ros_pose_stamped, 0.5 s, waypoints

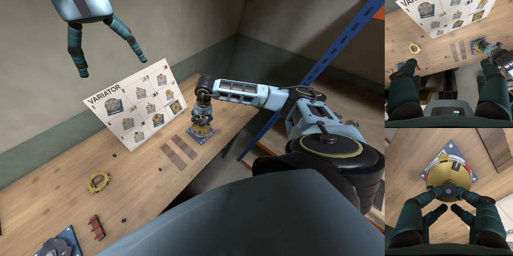R 453 -258 91, 7 -4 -100, 40 92 -1, 22, tips 19 -19 132, 19 19 131, -19 11 128, -19 -10 129. L 472 -4 454, 0 0 -100, 0 -100 0, 112, tips 19 66 131, 19 -66 131, -19 -66 131, -19 66 131. Base. Camera 117 -34 619, 49 -25 -83, -45 -89 0
right_pose: {position: {x: 0.4528, y: -0.2577, z: 0.0913}, orientation: {x: 0.202, y: 0.979, z: -0.011, w: 0.039}}
right_gripper: {position: 0.0216}
right_thumb: {thumb_x: 0.0189, thumb_y: -0.0192, thumb_z: 0.1317}
right_index: {index_x: 0.0186, index_y: 0.0186, index_z: 0.1308}
right_middle: {middle_x: -0.0186, middle_y: 0.0111, middle_z: 0.1284}
right_ring: {ring_x: -0.0186, ring_y: -0.0103, ring_z: 0.1287}
left_pose: {position: {x: 0.4724, y: -0.0040, z: 0.4540}, orientation: {x: -1.000, y: 0.000, z: 0.001, w: 0.001}}
left_gripper: {position: 0.1117}
left_thumb: {thumb_x: 0.0186, thumb_y: 0.0661, thumb_z: 0.1310}
left_index: {index_x: 0.0186, index_y: -0.0661, index_z: 0.1310}
left_middle: {middle_x: -0.0186, middle_y: -0.0661, middle_z: 0.1310}
left_ring: {ring_x: -0.0186, ring_y: 0.0661, ring_z: 0.1310}
base: {forward: 0.0000, left: 0.0000, turn_left: 0.000}

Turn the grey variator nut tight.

right_pose: {position: {x: 0.4520, y: -0.2598, z: 0.0915}, orientation: {x: 0.264, y: 0.964, z: -0.013, w: 0.040}}
right_gripper: {position: 0.0062}
right_thumb: {thumb_x: 0.0182, thumb_y: -0.0094, thumb_z: 0.1284}
right_index: {index_x: 0.0186, index_y: 0.0062, index_z: 0.1267}
right_middle: {middle_x: -0.0186, middle_y: 0.0071, middle_z: 0.1273}
right_ring: {ring_x: -0.0186, ring_y: -0.0063, ring_z: 0.1269}
left_pose: {position: {x: 0.4724, y: -0.0038, z: 0.4540}, orientation: {x: -1.000, y: 0.000, z: 0.000, w: 0.001}}
base: {forward: -0.0001, left: -0.0001, turn_left: 0.000}
